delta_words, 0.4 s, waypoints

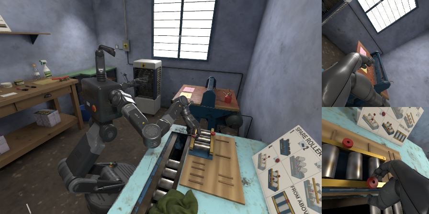R 215 554 800, 0 100 0, 70 0 -72, 41, tips 15 19 124, 24 76 126, 6 74 125, -10 40 66, -21 39 59. L -145 392 1481, 99 -10 -7, -8 -4 -100, 96, tips 15 12 123, 21 -106 124, 4 -106 125, -13 -107 122, -28 -104 102. Base. Camera 651, 1 42 91, 100 -3 0

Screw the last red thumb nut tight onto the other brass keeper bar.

R left 27 away 3 tipaway 0 close 2t500500500i499496499m500500500r500500500l500500500 L left 1 up 1 near 1 tipaway 0 B500500500
